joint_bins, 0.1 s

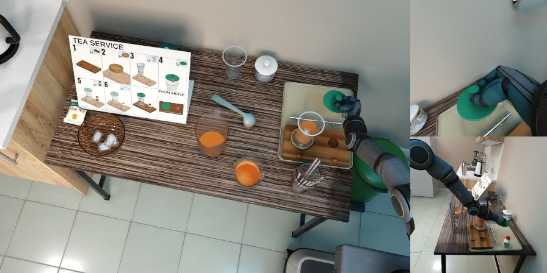R joints -33 53 -12 89 36 -24 58, 658 235 158, 58 63 -51, 71 -70 -7, 4, tips 13 27 104, 13 52 106, 5 37 58. Torso joints 563. Base. Camera -28 551 1363, 36 8 -93, 20 -98 -1

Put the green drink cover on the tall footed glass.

138 113 139 144 105 126 136 0 128 129 128 128 128 128 128 128 127 128 128 128 128
